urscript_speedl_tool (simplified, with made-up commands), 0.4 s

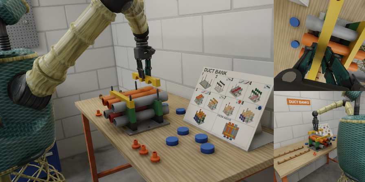R 14 275 1380, -1 100 0, -90 0 -43, 24. Base. Camera 526, -3 25 97, 99 10 0

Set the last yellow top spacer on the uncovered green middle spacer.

speedl(in_tool([-0.003, 0.000, 0.027, 0.00, 0.00, 0.00]), a=5)
rq_move(218)
set_base([0.000, 0.000, 0.000])
